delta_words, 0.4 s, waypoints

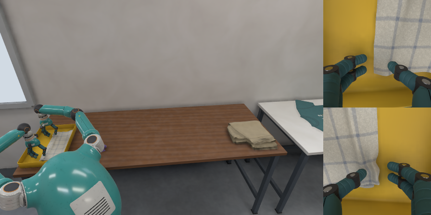R -874 1044 1316, 12 99 1, -99 12 -10, 37, tips 0 -27 145, 12 26 147, -12 27 147. L -851 1042 1077, 12 99 2, 99 -12 10, 37, tips 0 28 145, 12 -26 147, -12 -26 146. Base. Camera 1877, 0 52 85, 100 0 0

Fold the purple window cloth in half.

R left 5 up 1 near 1 tipleft 2 open 1t500500500i500500500m500500500 L left 6 tipleft 2 close 1t500500500i500500500m500500500 B500500500
